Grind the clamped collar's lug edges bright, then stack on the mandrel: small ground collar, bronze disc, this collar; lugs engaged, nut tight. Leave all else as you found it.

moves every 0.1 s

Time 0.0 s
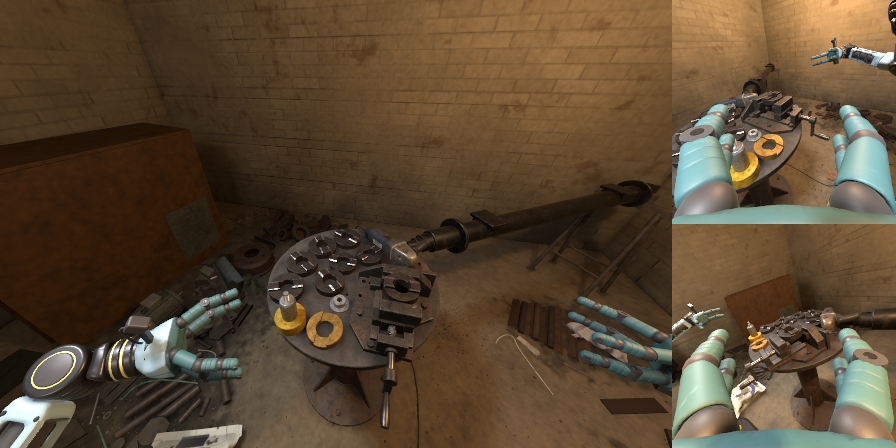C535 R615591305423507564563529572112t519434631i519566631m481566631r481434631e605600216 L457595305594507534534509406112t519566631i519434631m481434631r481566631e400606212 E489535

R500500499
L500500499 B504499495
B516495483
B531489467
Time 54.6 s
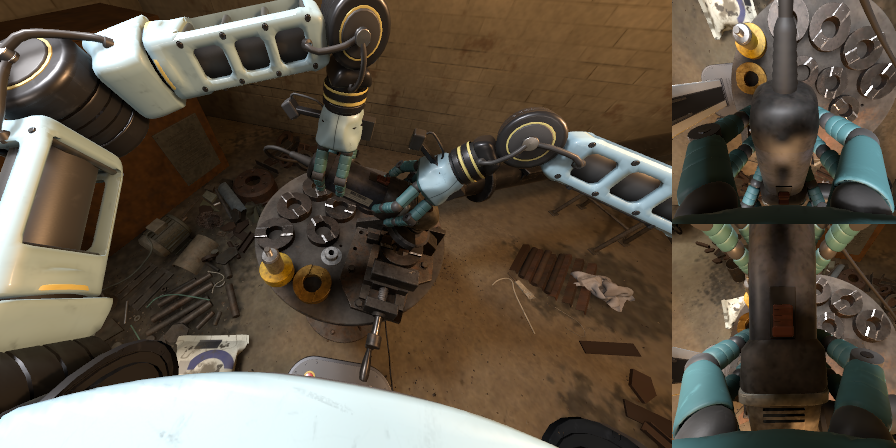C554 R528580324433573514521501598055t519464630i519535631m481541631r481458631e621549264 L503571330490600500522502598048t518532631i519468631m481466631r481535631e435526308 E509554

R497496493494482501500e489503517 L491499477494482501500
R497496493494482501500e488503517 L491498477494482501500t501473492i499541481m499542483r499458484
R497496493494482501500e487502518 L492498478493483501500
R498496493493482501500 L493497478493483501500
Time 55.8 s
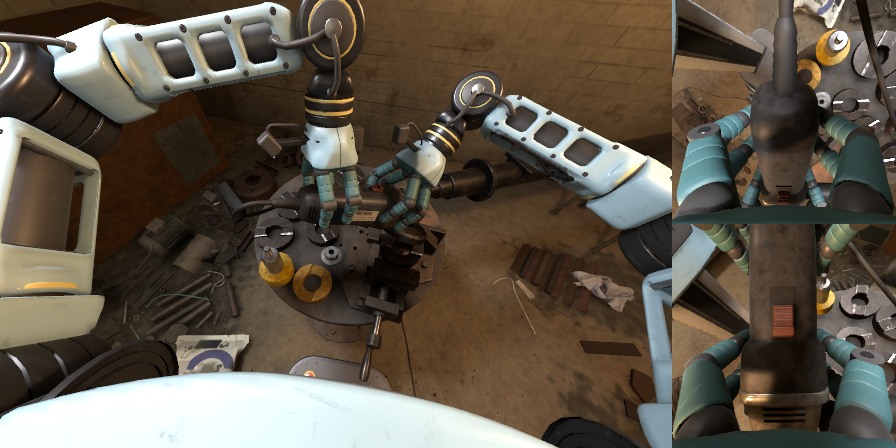C555 R525579318441568455459523588055t519464630i519535631m481541631r481458631e605551281 L500569309498596472460524588048t519532631i519468631m481466631r481535631e428527306 E509554

R499496495492482501500 L501495480492482501500
R499497495492481501500 L502495480492481501500
R499498495493482501500 L503496481492482502500
R499500495493482501500e470499516 L503497481492483501500
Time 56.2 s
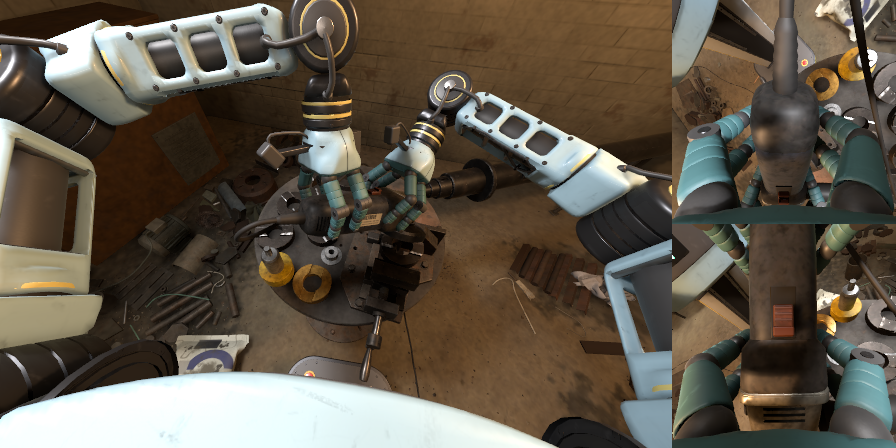C555 R524580316452562438441530575055t519464630i519535631m481541631r481458631e596552287 L502568303503593464441531575048t519532631i519468631m481466631r481535631e426527306 E509554

R500501496494485501500 L503499484493485501500
R500504497495488501500 L503502487495488501500
R501507497496492500500 L501507490496492501500
R502510498498494500500 L500510492497495501500
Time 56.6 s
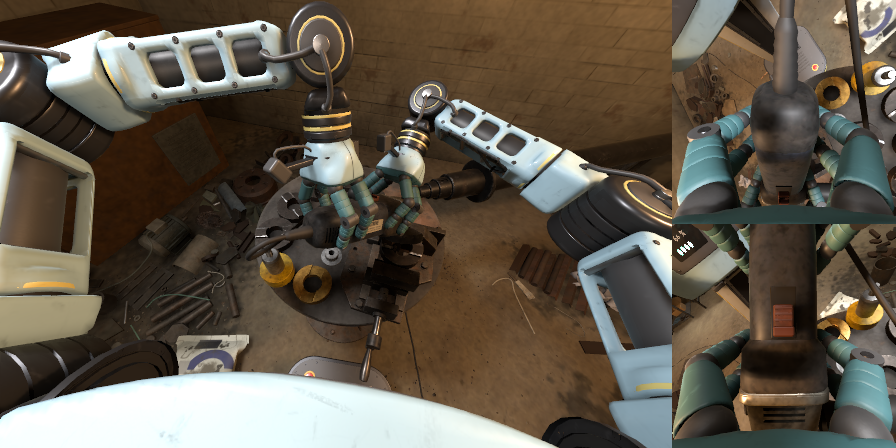C555 R524583315461558429431533565055t519464630i519535631m481541631r481458631e589554290 L504571300508591460432534565048t519532631i519468631m481466631r481535631e425528306 E509554

R502513499499497500500 L500514494
R502515499 L499516495
R502511499 L498512496
L498506496
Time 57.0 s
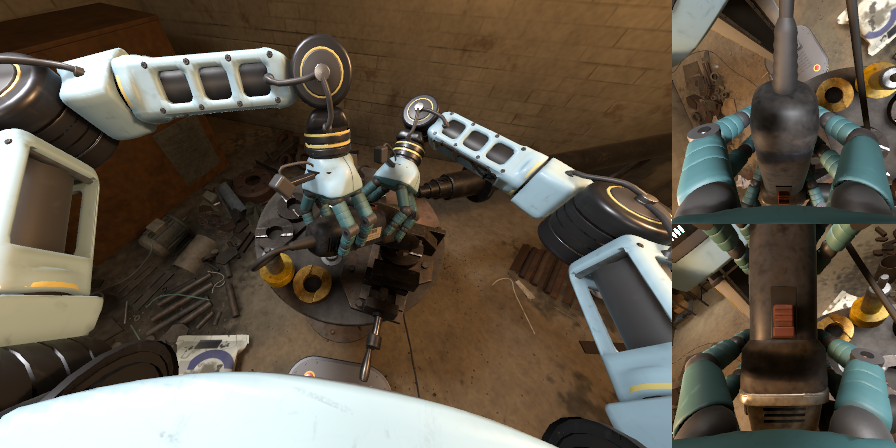C555 R524589315462558428430534563055t519464630i519535631m481541631r481458631e588557290 L504576300508591459431535563048t519532631i519468631m481466631r481535631e425530306 E509554

L498500496500500500500
hold
hold
hold
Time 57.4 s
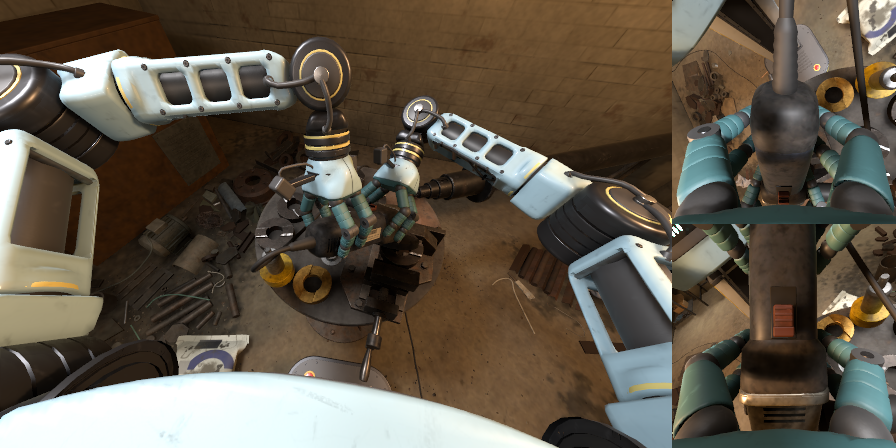C555 R524589315462558428430534563055t519464630i519535631m481541631r481458631e588557290 L504576300509591459431535563048t519532631i519468631m481466631r481535631e424531306 E509554

hold
hold
hold
hold
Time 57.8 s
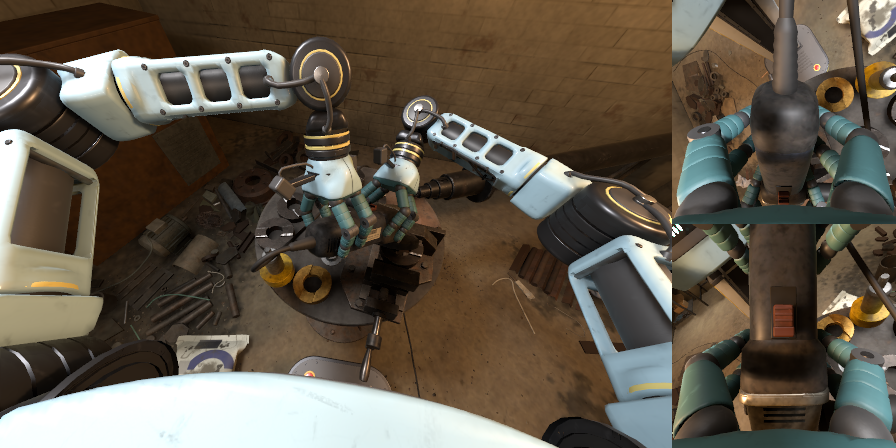C555 R524589315462558428430534563055t519464630i519535631m481541631r481458631e588557290 L504576300509591459431535563048t519532631i519468631m481466631r481535631e424531306 E509554

hold
hold
hold
hold
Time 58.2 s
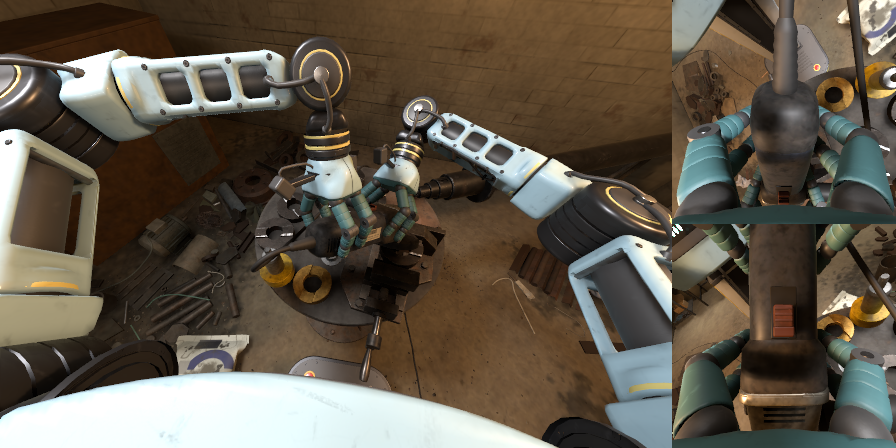C555 R524589315462558428430534563055t519464630i519535631m481541631r481458631e588557290 L504576300509591459431535563048t519532631i519468631m481466631r481535631e424531306 E509554

hold
hold
hold
hold
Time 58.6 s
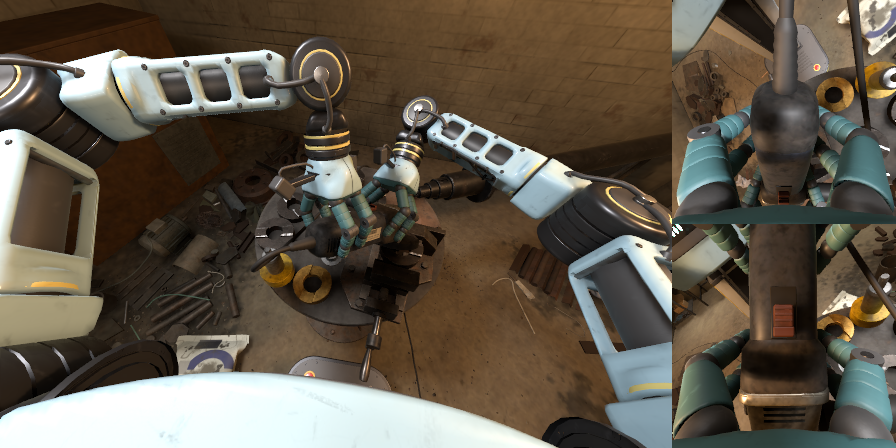C555 R524589315462558428430534563055t519464630i519535631m481541631r481458631e588557290 L504576300509591459431535563048t519532631i519468631m481466631r481535631e424531306 E509554

hold
hold
hold
hold
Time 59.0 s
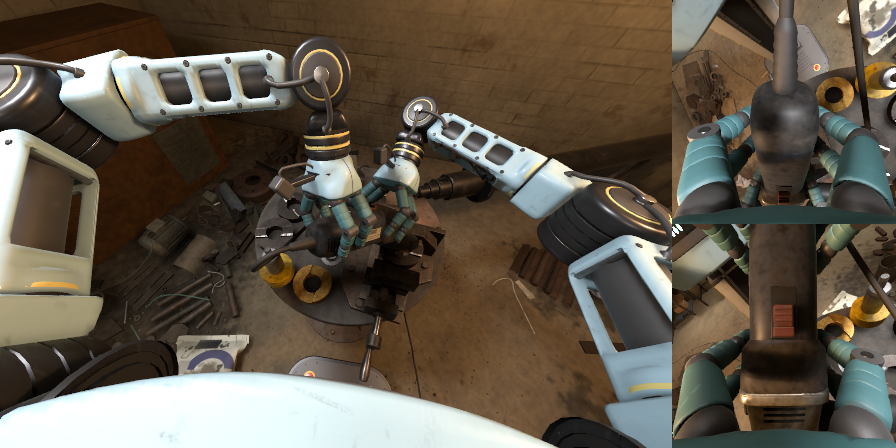C555 R524589315462558428430534563055t519464630i519535631m481541631r481458631e588557290 L504576300509591459431535563048t519532631i519468631m481466631r481535631e424531306 E509554

R502500497 L498502494
R502503495 L497505492
R501505494 L497506491
R501504494 L497505491
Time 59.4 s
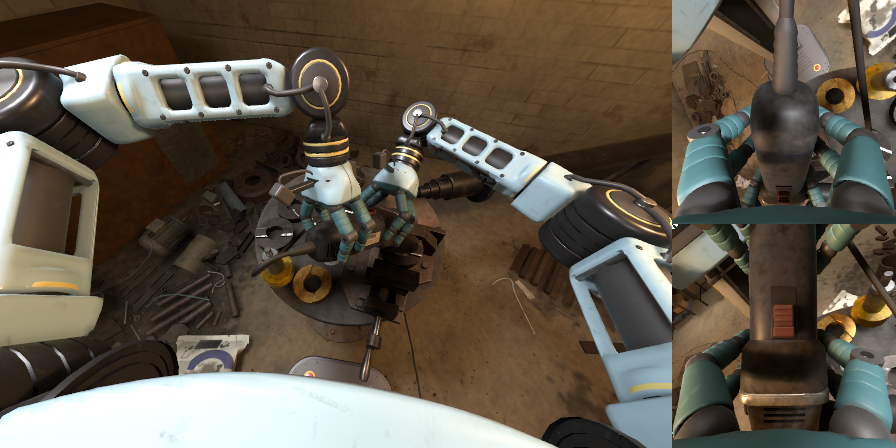C555 R523591313462558428430534563055t519464630i519535631m481541631r481458631e589558290 L504578299509591459431535563048t519532631i519468631m481466631r481535631e424531306 E509554

R502502495 L498504492
R502501496 L498503493
R502502496 L499502493
R502502496i501459485m501456487r501543487 L499502493
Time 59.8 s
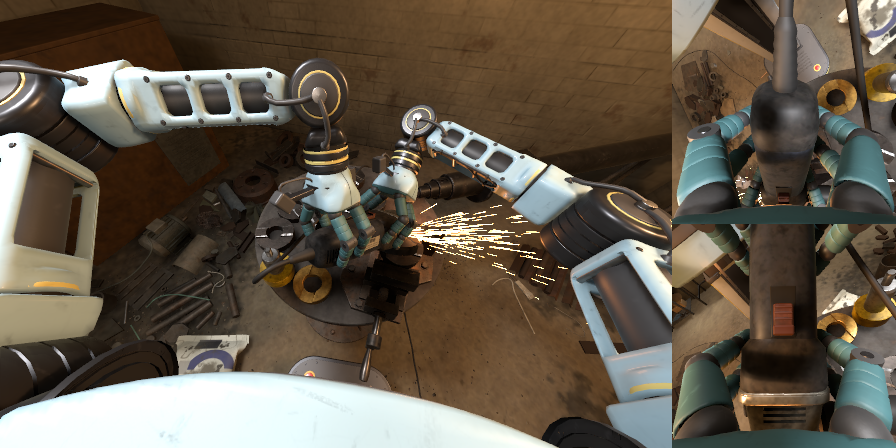C555 R523592313462558428430533564055t519464630i519535631m481541631r481458631e590558290 L504580297509591460431535563048t519533631i519468631m481466631r481535631e423532306 E509554

R503503495 L499502493
R503503495 L499502494
L499500494
R504502495 L500499495
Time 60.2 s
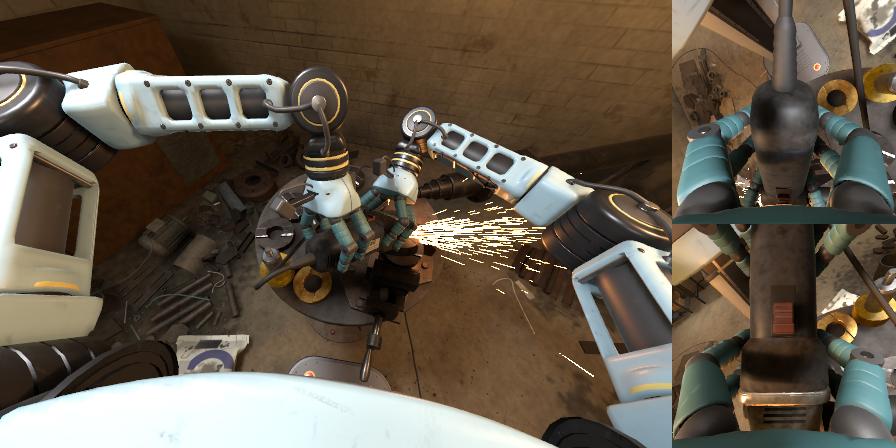C555 R523593312462559429430532564055t519464630i519536631m481541631r481459631e591559289 L504581296509591461431534563048t519533631i519468631m481466631r481535631e423532306 E509554

hold
R505501495 L501498496
hold
R505501496 L501497496
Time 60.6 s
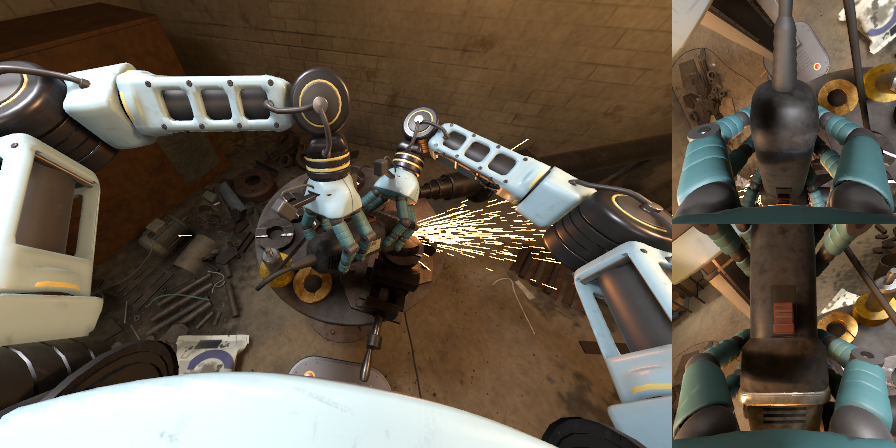C555 R524593312462559429430532564055t519465630i519536631m481541631r481459631e591559289 L504581296509592461431534563048t519532631i519468631m481466631r481535631e424532306 E509554

L501497496
R505501495
L501498495
R505501495i501459485m501456487r501543487
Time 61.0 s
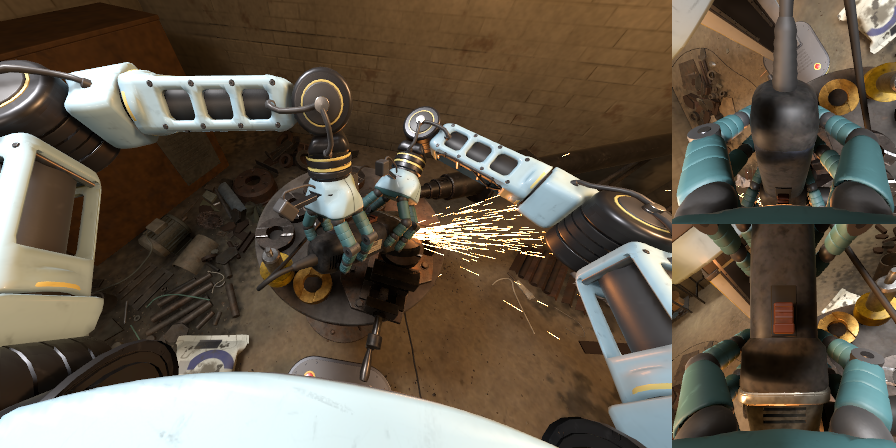C554 R525593312462559429430532564055t519464630i519536631m481541631r481459631e592559289 L505581296509592461431534564048t519533631i519468631m481466631r481535631e424532307 E509554

Ri501459485m501456487r501543487 L501498496
Ri501459485m501456487r501543487
R504501497i501459485m501456487r501543487 L501498497
R504501496i501459485m501456487r501543487 L501498496
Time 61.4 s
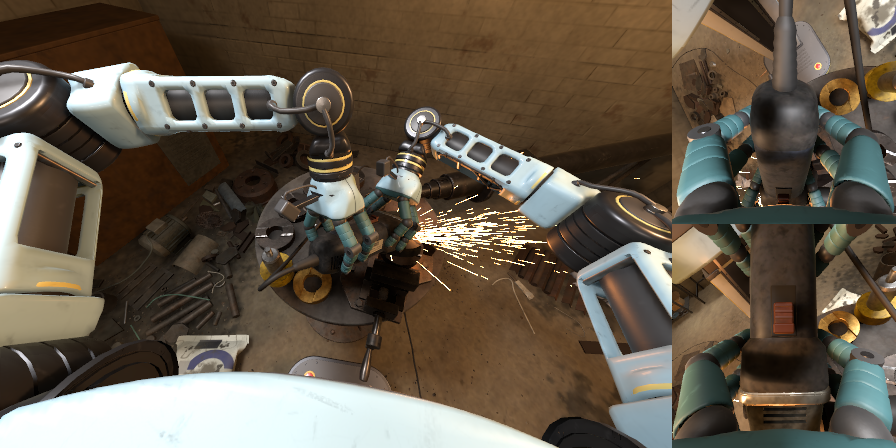C555 R525593312462559429430532564055t519464630i519536631m481541631r481459631e592559289 L505581296509592461431534564048t519533631i519468631m481466631r481535631e424532307 E509554

R504501496i501459485m501456487r501543487
R504501496i501459485m501456487r501543487
R504501496i501459485m501456487r501543487 L501498496
Ri501459485m501456487r501543487 L501498496
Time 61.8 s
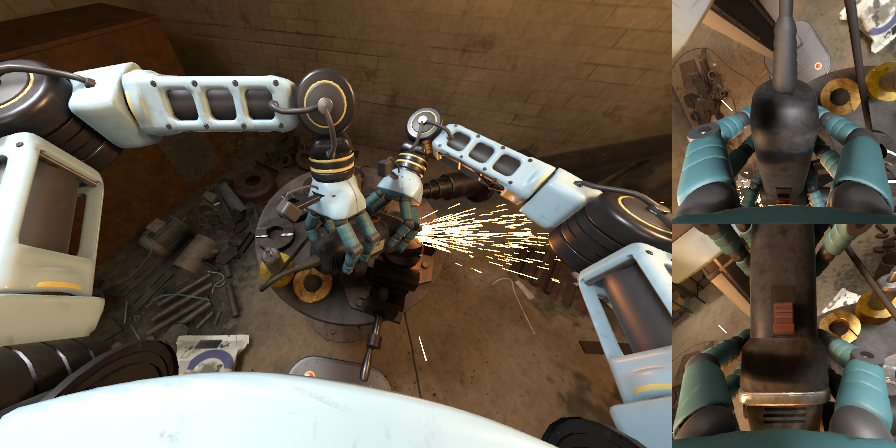C554 R526593311462559429430532564055t519464630i519536631m481541631r481459631e593559288 L506581296509592461431534564048t519533631i519468631m481466631r481535631e425532307 E509554

R504501496i501459485m501456487r501543487
R504501496i501459485m501456487r501543487 L501498496
R504501496i501459485m501456487r501543487
R504501496i501459485m501456487r501543487 L500498496
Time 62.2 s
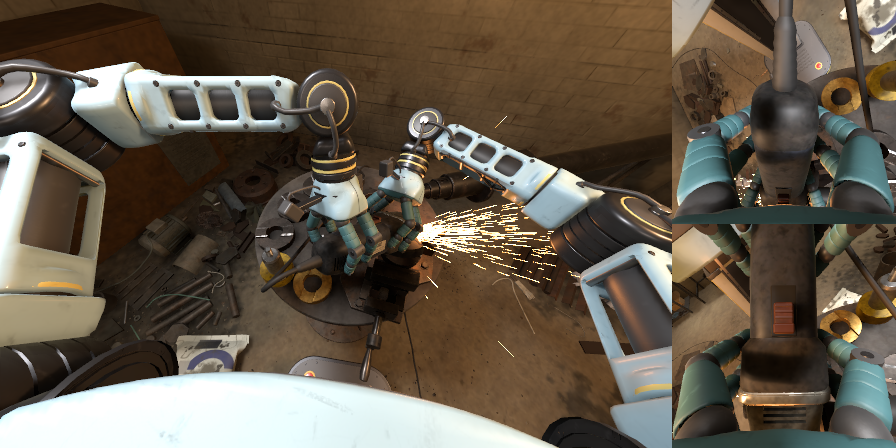C554 R526593311462559429430532564055t519465630i519536631m481541631r481459631e593559288 L507581296509592461431534564048t519533631i519468631m481466631r481535631e426532307 E509554

Ri501459485m501456487r501543487 L500498496
R504501496i501459485m501456487r501543487 L501498496
Ri501459485m501456487r501543487
R504501496i501459485m501456487r501543487 L501498496
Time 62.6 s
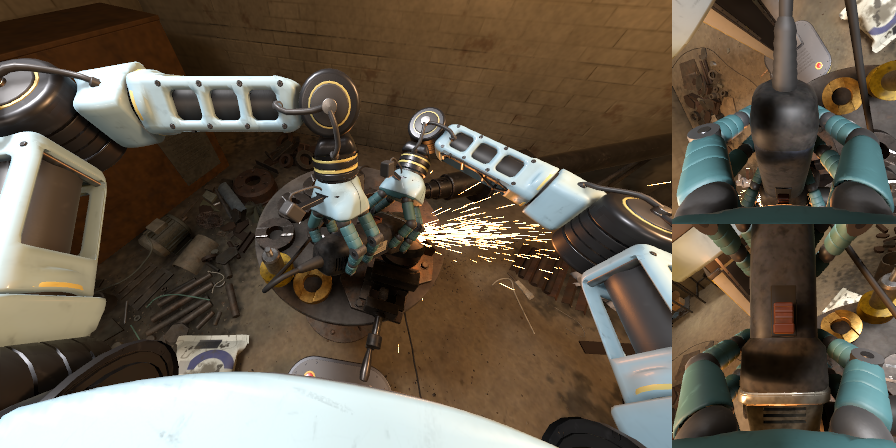C554 R527593311462559429430532564055t519464630i519536631m481541631r481459631e594559288 L507581295509592461431534563048t519533631i519468631m481466631r481535631e426532307 E509554

R504501496i501459485m501456487r501543487
R504501496i501459485m501456487r501543487 L501498496
R504501496i501459485m501456487r502543487
R504501496i501459485m502456487r502543487 L501498496
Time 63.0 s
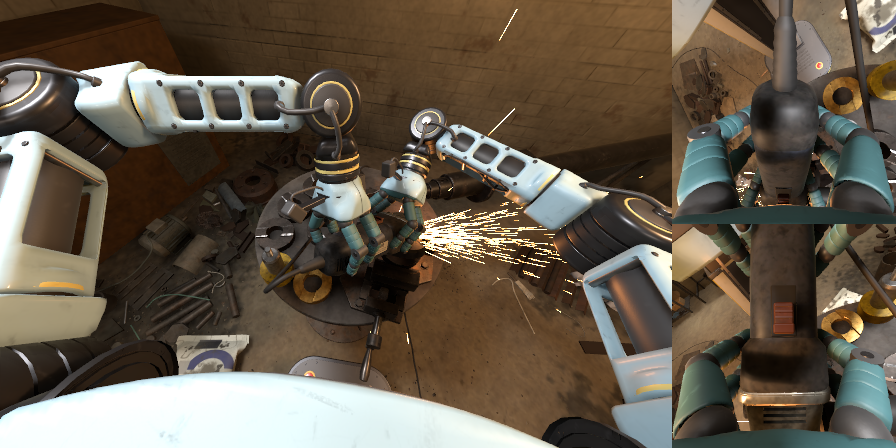C554 R527592311462559429430532564055t519465630i519536631m481541631r481459631e594559288 L507581295509592461431534563048t519533631i519468631m481466631r481535631e427532307 E509554

R504501496i501459485m502456487r502543487
R504501496i501459485m502456487r502543487 L501498496
R504501496i502459485m502456487r502543487
Ri502459485m502456487r502543487 L500498496
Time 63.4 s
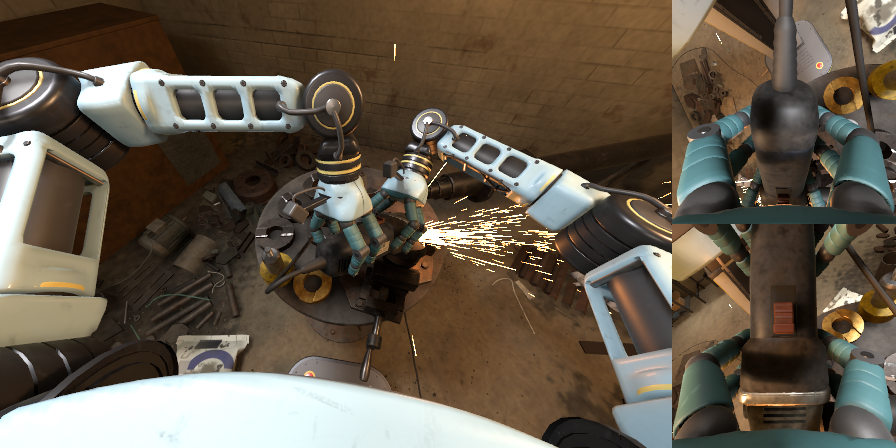C554 R528592311462559429430532564055t519465630i519536631m481541631r481459631e594559288 L508581295509592461431534563048t519533631i519468631m481466631r481535631e427532308 E509554

R504501496i502459485m502456487r502543487 L500498496
R504501496i502459485m502456487r502543487 L501498496
R504501496i502459485m502456487r502543487
R504501496i502459485m502456487r502543487 L501498496
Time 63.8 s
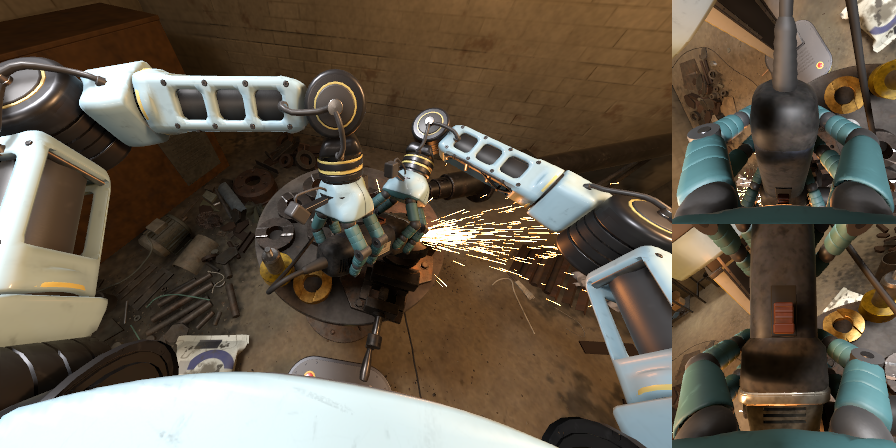C554 R528592310462559429430532564055t519465630i519536631m481541631r481459631e595559287 L509581295509592461431534564048t519533631i519468631m481466631r481535631e428531308 E509554

R504501496i502459485m502456487r502543487
Ri502459485m502456487r502543487 L500498496
R504501496i502459485m502456487r502543487 L500498496
Ri502459485m502456487r502543487 L500498496
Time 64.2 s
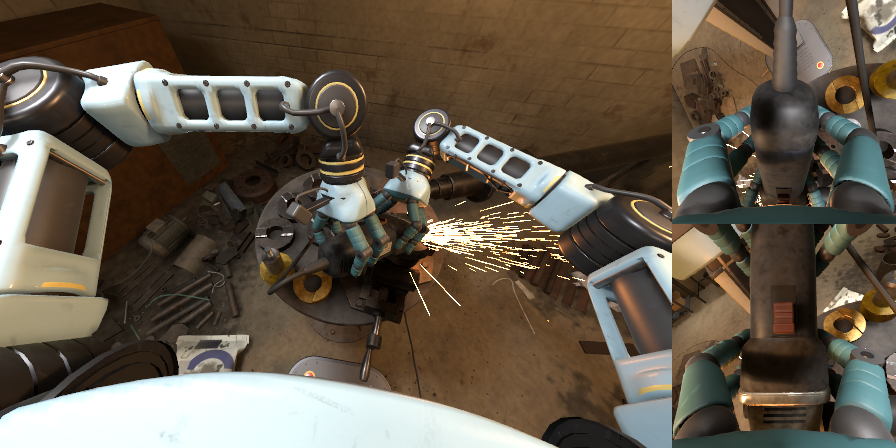C554 R529592310462559429430532564055t519465630i519536631m481541631r481459631e595559287 L509581295509592461431534564048t519533631i519468631m481466631r481535631e428531308 E509554

R504501496i502459485m502456487r502543487 L500498496
Ri502459485m502456487r502543487 L501498496
R504502496i502459485m502456487r502543487
R504502496i502459485m502456487r502543487 L501498496
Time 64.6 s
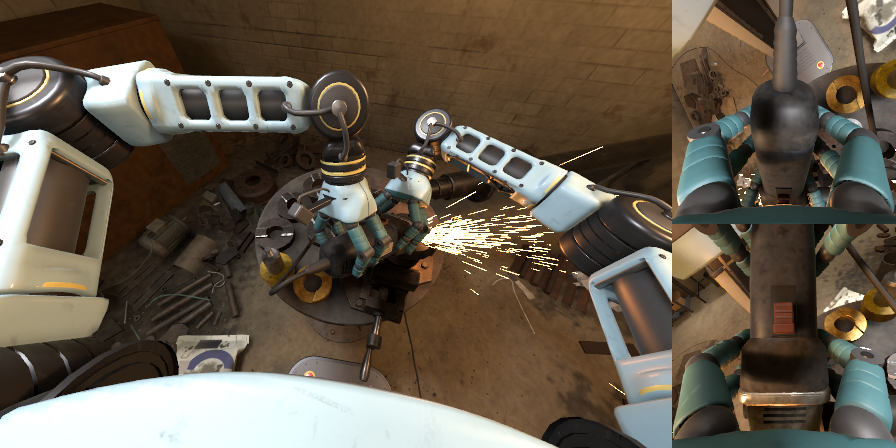C554 R529593310462559429430532564055t519465630i519536631m481541631r481459631e596559287 L510581294509592461431534563048t519532631i519468631m481466631r481535631e428531308 E509554

R504501496i502459485m502456487r502543487
R504501496i502459485m502456487r502543487 L501498496
Ri502459485m502456487r502543487
R504501496i502459485m502456487r502543487 L501498496
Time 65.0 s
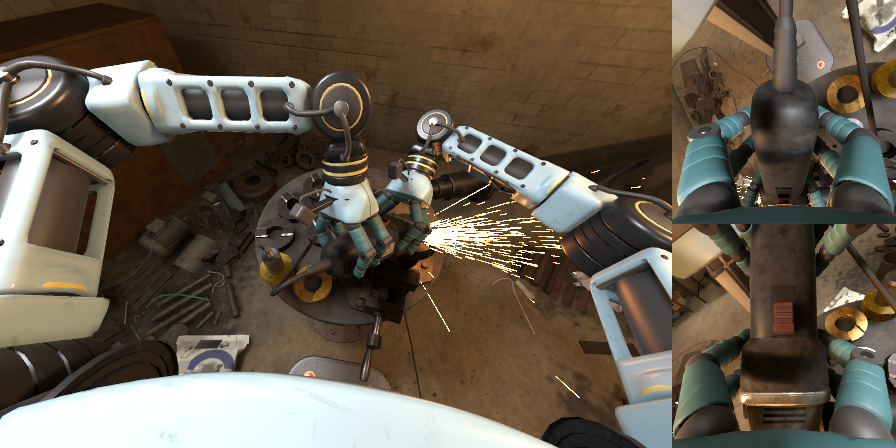C554 R530593310462559429430532564055t519465630i519536631m481541631r481459631e596559287 L510581294509592461431534564048t519533631i519468631m481466631r481535631e429531308 E509554

R504501496i502459485m502456487r502543487
Ri502459485m502456487r502543487 L501498496
R504501496i502459485m502456487r502543487
R504501496i502459485m502456487r502543487 L501498496
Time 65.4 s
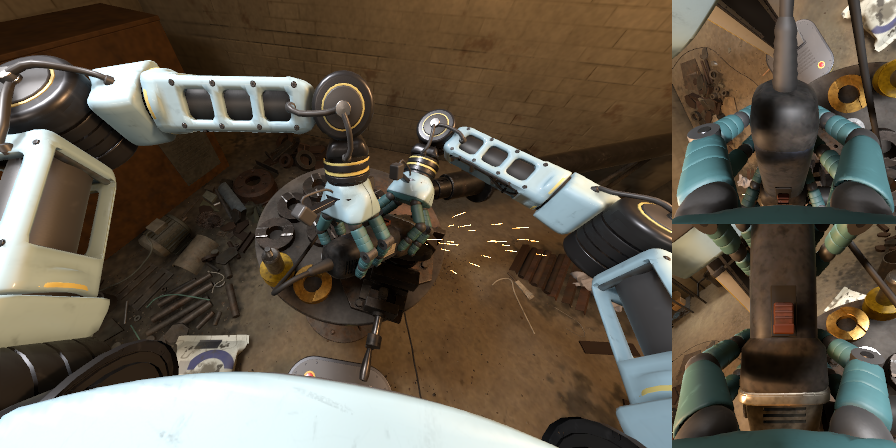C554 R530593310462559429431532564055t519464630i519536631m481541631r481459631e597559286 L511581294509591461431534564048t519533631i519468631m481466631r481535631e429531308 E509554

R503501497i502459485m502456487r502543487
R503501498i502459485m502456487r502543487 L500498497
R504501497i502459485m502456487r502543487
Ri502459485m502456487r502543487 L501498496
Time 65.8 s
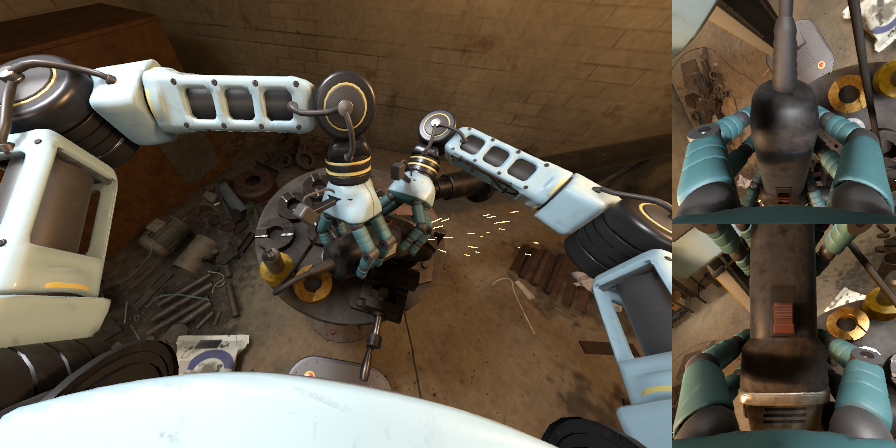C554 R531593309462559429430532564055t519464630i519536631m481541631r481459631e597559286 L511581294509591461431534564048t519532631i519468631m481466631r481535631e430531309 E509554

R504500498i502459485m502456488r502543488 L501497497
R505498499i502459485m502456488r502543488 L501495499
R505495501i502459485m502456488r502543488 L502493501
R505493503t499526493i502459485m502456487r502543487 L502491502
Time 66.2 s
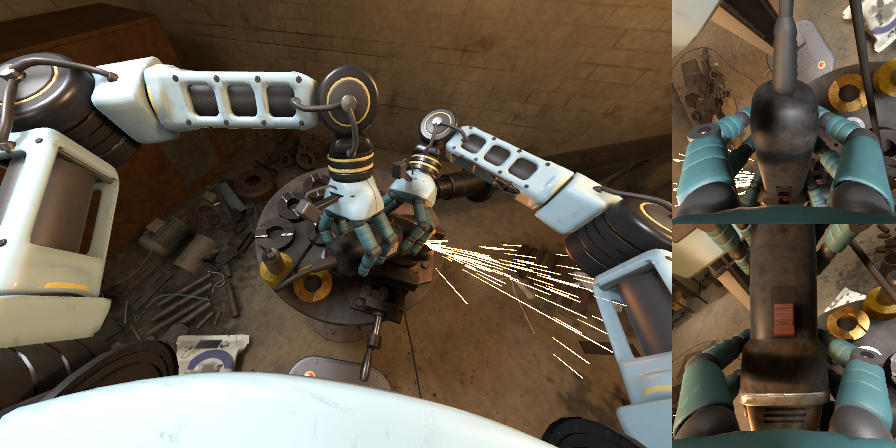C554 R532592310462559428430533564055t519465630i519536631m481541631r481459631e597559286 L512580295509591460431534563048t519532631i519468631m481466631r481535631e431531308 E509554

R505490504i502459485m502455487r502543487 L501489502
R504489504i502459485m502455487r502543487 L500489501
R503490502i502459485m502455487r502543487 L499492499
Ri502459485m502455487r502543487 L498495498
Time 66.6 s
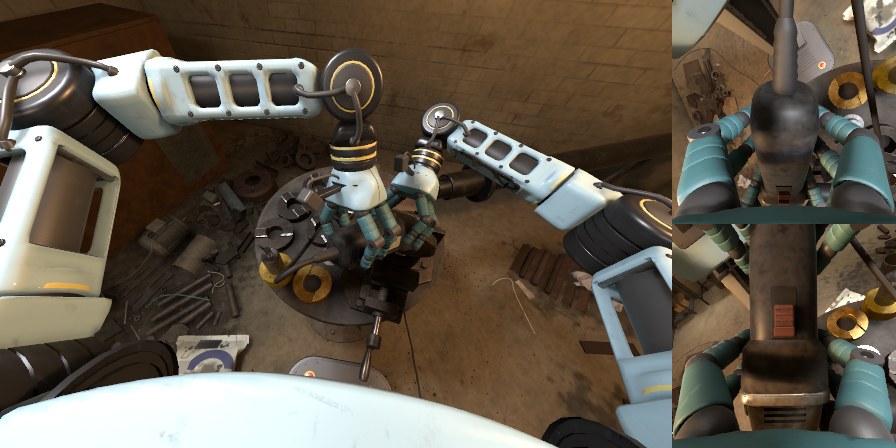C555 R532590311462558428430533564055t519465630i519536631m481541631r481459631e596558287 L512577296509591459431535563048t519532631i519468631m481466631r481535631e432530308 E509554

Ri502459485m502455487r502543487 L498497497
Ri502459485m502455487r502543487
R502497500i502459485m502455487r502543487
Ri502459485m502455487r502543487
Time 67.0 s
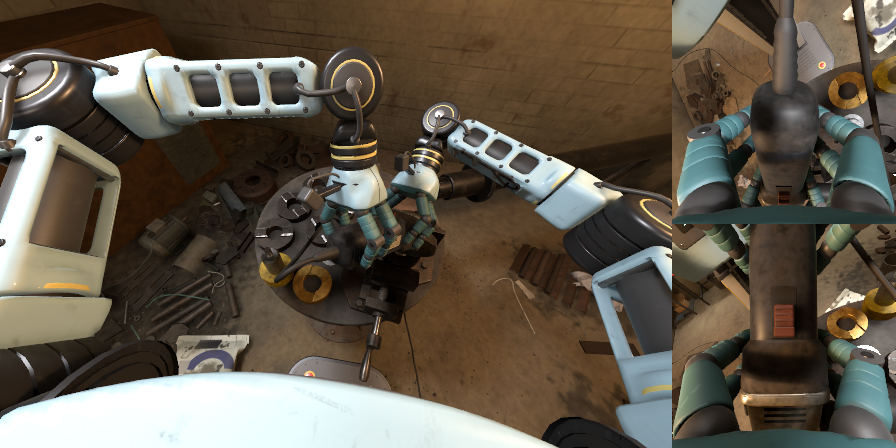C555 R532590311462558428430533563055t519465630i519536631m481541631r481459631e596558287 L512577296509591459431535563048t519532631i519468631m481466631r481535631e432530308 E509554

Ri502459485m502455487r502543487
Ri502459485m502455487r502543487
Ri502459485m502455487r502543487
Ri502459485m502455487r502543487
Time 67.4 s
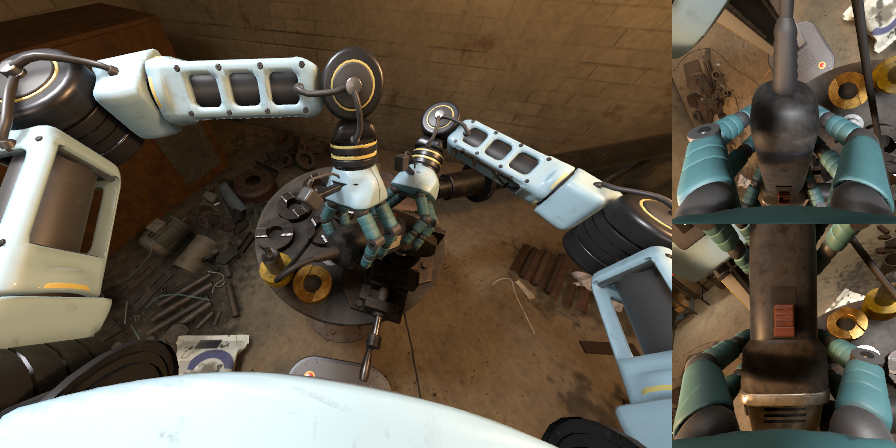C555 R532590311462558428430533563055t519465630i519536631m481541631r481459631e596558287 L513577296509591459431535563048t519532631i519468631m481466631r481535631e432530308 E509554

R504496499500501501500i502459485m502455487r502543487 L501497496500501502500
R509495498501503504500i502459485m502455487r502543487e510500494 L505495496501503504500
R513495497502504506500i502459485m502455487r502543487e516500490 L510493496502505507500
R516495496502505508500i502459485m502455487r502543487e519502487 L512492496502506508500
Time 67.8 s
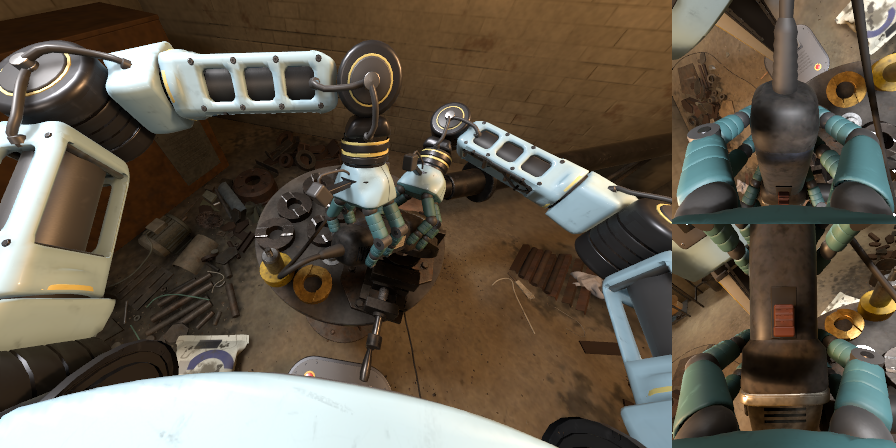C555 R534589311457557430431529566055t519465630i519536631m481541631r481459631e599558285 L515576296503592460431530566048t519532631i519468631m481466631r481535631e436529309 E509554

R514496496502505507500i502459485m502455487r502543487e516501489 L511493496502505507500
R511497496502504506500i502459485m502455487r502543487 L508495495502504506500
R506499496i502459485m502455487r502543487 L503498494501503504500
R503501496i502459485m502455487r502543487 L499501494
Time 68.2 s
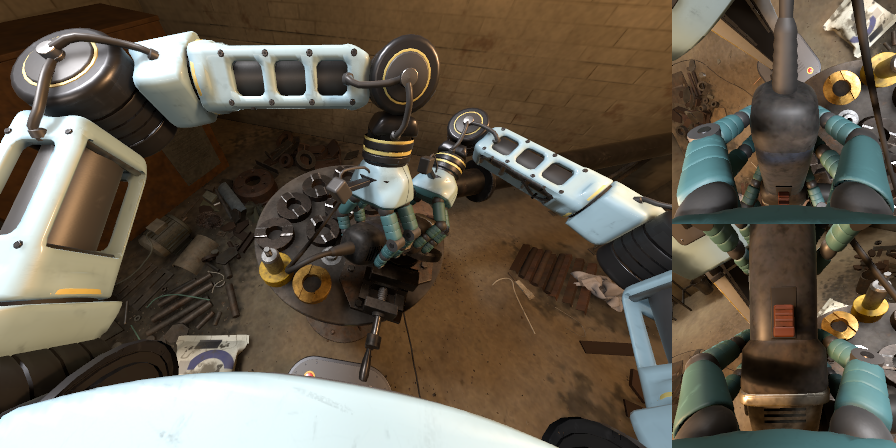C554 R537589310450556433433523570055t519465630i519536631m481541631r481459631e604559281 L518575296495592462433525570048t519532631i519468631m481466631r481535631e444526309 E509554

R500502497i502459485m502455487r502543487 L496503494
R499502497i502459485m502455487r502543487 L495503494
R499502497i502459485m502455487r502543487 L495502494
R500502496i502459485m502455487r502543487 L496502494
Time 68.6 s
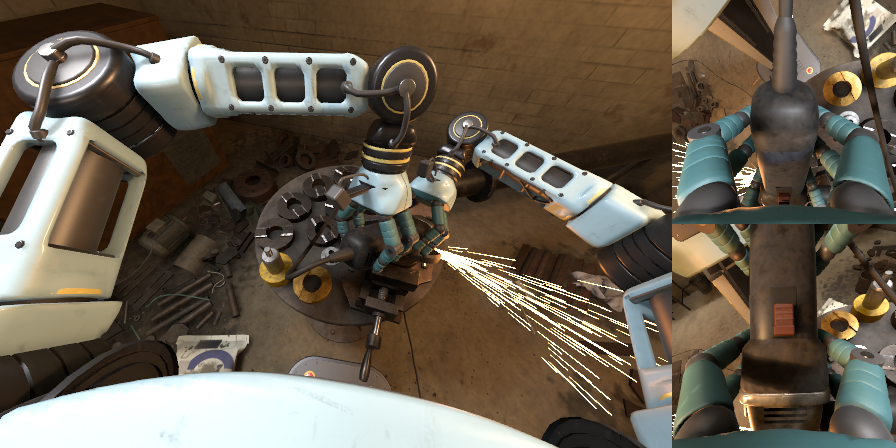C555 R537591309450556434433523570055t519465630i519536631m481541631r481459631e605559280 L517577295495593463433524570048t519532631i519468631m481466631r481535631e444527309 E509554

R500503495i502459485m502455487r502543487 L496501494
R499503495i502459485m502455487r502543487 L496501494
R499503495i502459485m502455487r502543488 L496500495
R499502496i502459485m502455487r502542488 L496499496
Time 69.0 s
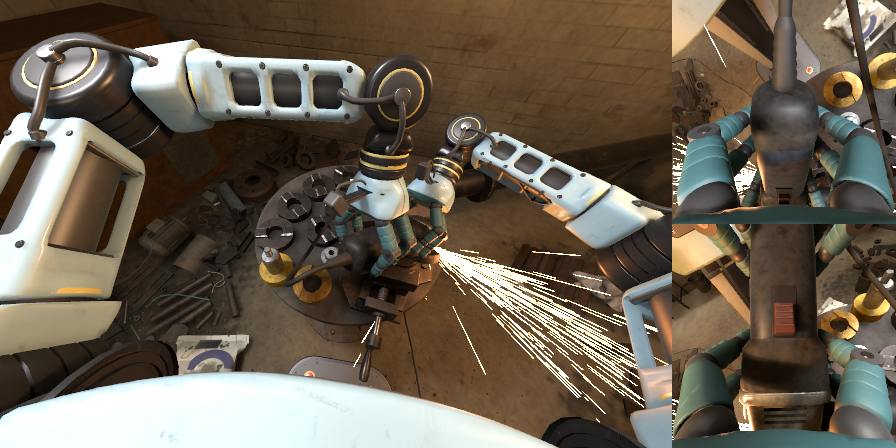C555 R536591309450557434432522570055t519465630i519536631m481541631r481459631e605560280 L517578294495593463432524570048t519533631i519468631m481466631r481535631e443527309 E509554

Ri502459485m502455487r502542488 L496497496
R500501496i502459485m502455487r502542488 L496497497
R500501496i502459485m502455487r502542488
R499501496i502459485m502455487r502542488 L496497497
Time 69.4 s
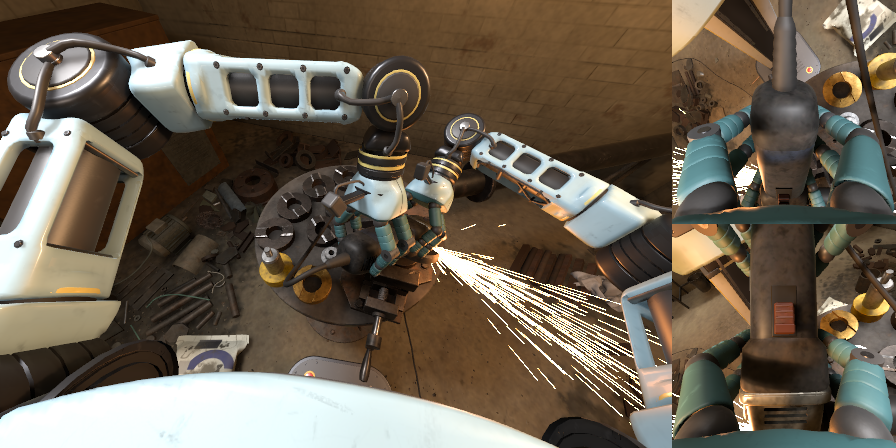C555 R536591309451557434432522570055t519465630i519536631m481541631r481459631e605560280 L516578294496593463432524570048t519533631i519468631m481466631r481535631e442527309 E509554

Ri502459485m502455487r502542488
R499501496i502459485m502455487r502542488 L496496497
Ri502459485m502455487r502542488 L496496497
R500501497i502459485m502455487r502542488
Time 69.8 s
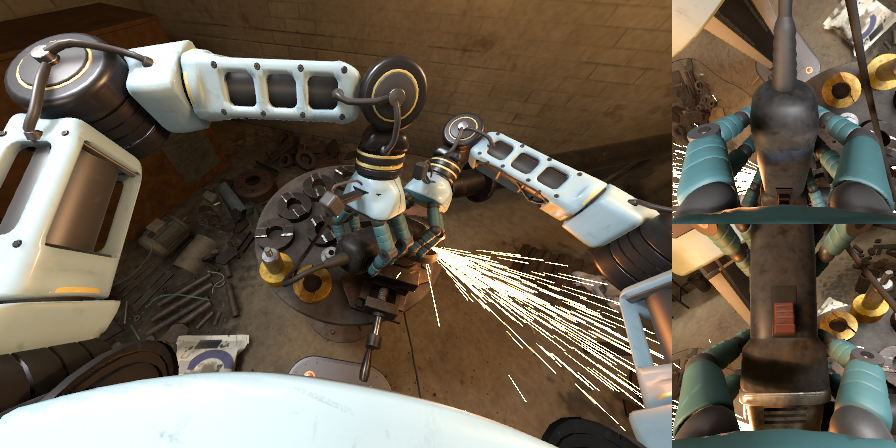C555 R535591309451557434432522570055t519465630i519536631m481541631r481459631e605560280 L516578294496593463432524570048t519533631i519468631m481466631r481535631e442527309 E509554

R500501497i502459485m502455487r502542488 L497497497
R500501497i502459485m502455487r502542488 L497497497
Ri502459485m502455487r502542488 L496497497
R499501497i502459485m502455487r502542488
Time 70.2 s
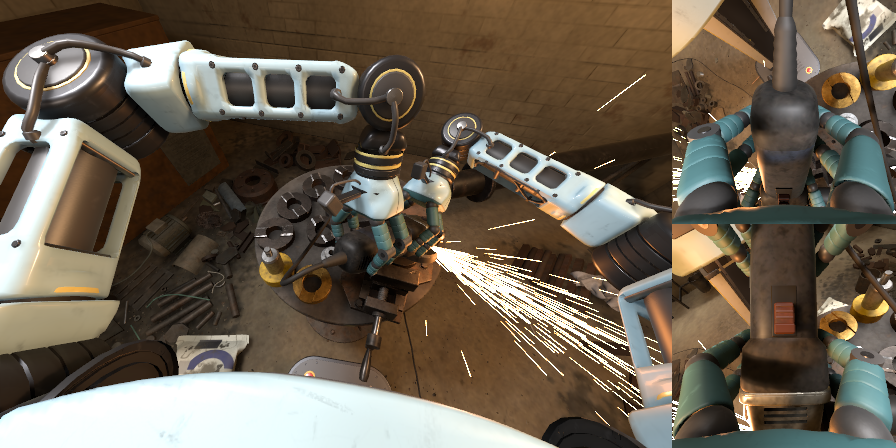C555 R535591309451557434432523570055t519465630i519536631m481541631r481459631e604560281 L515578295496593463433524570048t519533631i519468631m481466631r481535631e441527309 E509554

R499501497i502459485m502455487r502542488 L496497497
R499501497498500501500i502459485m502455487r502542488 L496497497
Ri502459485m502455487r502542488
R500501496i502459485m502455487r502542488 L497497497
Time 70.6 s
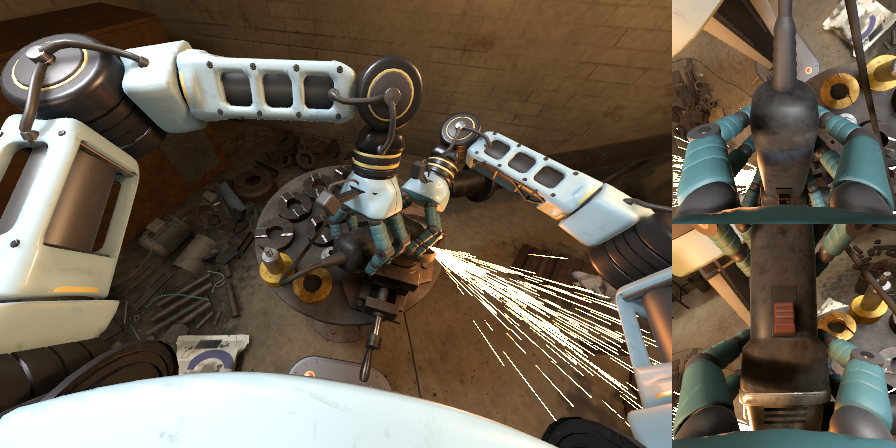C555 R534591309450557434432522570055t519465630i519536631m481541631r481459631e604560281 L515578295496593463432524570048t519533631i519468631m481466631r481535631e441527309 E509554

R500501496i502459485m502455487r502542488 L497497497
Ri502459485m502455487r502542488 L496497497
R499501497i502459485m502455487r502542488
Ri502459485m502455487r502542488 L496497498
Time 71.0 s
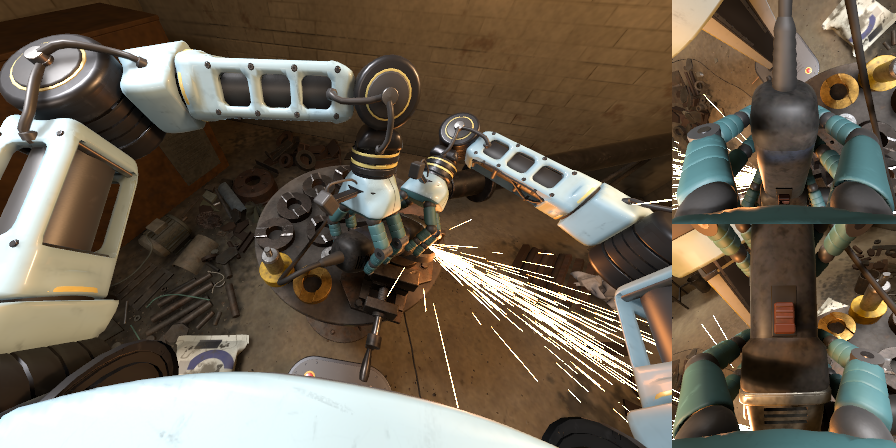C555 R533591310450557434432522570055t519465630i519536631m481541631r481459631e604560281 L514578295496593463432524570048t519533631i519468631m481466631r481535631e440527309 E509554

R499501497i502459485m502455487r502542488
Ri502459485m502455487r502542488 L497497497
R500501496i502459485m502455487r502542488 L497497497
R500501497i502459485m502455487r502542488 L496497497
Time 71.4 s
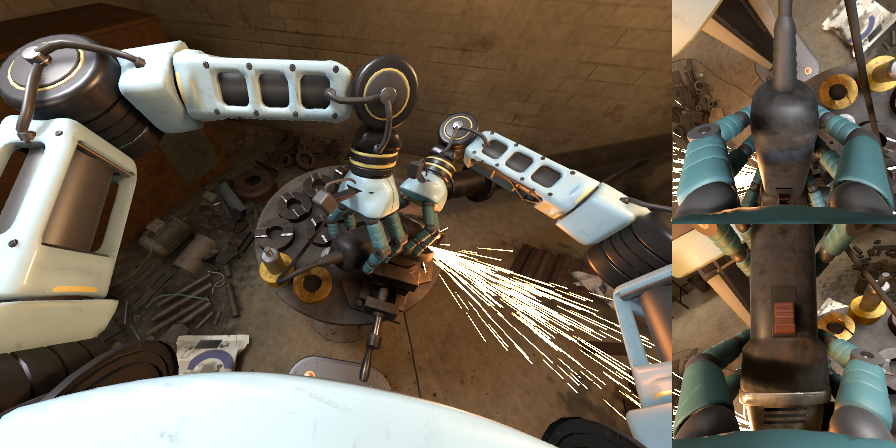C555 R533591310450557434432522570055t519465630i519536631m481541631r481459631e603560282 L514578295496593463432524570048t519533631i519468631m481466631r481535631e440527309 E509554

R500501497i502459485m502455487r502542488
R500501497i502459485m502455487r502542488 L496497497
R500501497i502459485m502455487r502542488
R500501497i502459485m502455487r502542488 L496497497
